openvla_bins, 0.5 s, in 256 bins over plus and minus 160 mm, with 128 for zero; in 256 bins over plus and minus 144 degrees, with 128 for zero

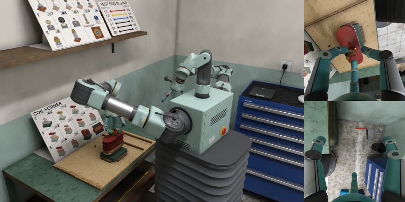R 142 -21 1780, -22 70 68, 84 -23 50, 142, tips 0 -82 147, 71 41 147, -71 41 147. L -198 153 1430, -1 92 39, 94 15 -32, 38, tips 0 27 146, 23 -13 146, -23 -14 147. Camera 878, 1 -92 -39

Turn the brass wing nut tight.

128 128 128 128 128 128 255 128 128 128 128 128 128 128 128 128 125 126 132 128 78 107 55 128 126 128 126 129 128 130 130 127
